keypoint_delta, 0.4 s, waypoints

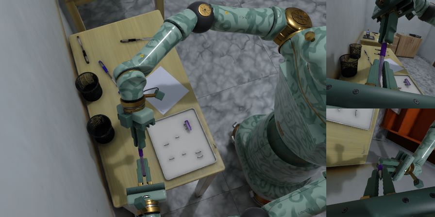R -97 912 264, 7 77 -64, 72 -48 -50, 10. L -92 961 215, -16 7 98, 99 4 16, 10. Base. Camera 1160, -3 92 38, 100 3 0

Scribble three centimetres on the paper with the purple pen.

R501499499486509510511494493 L501500500490498498509499501
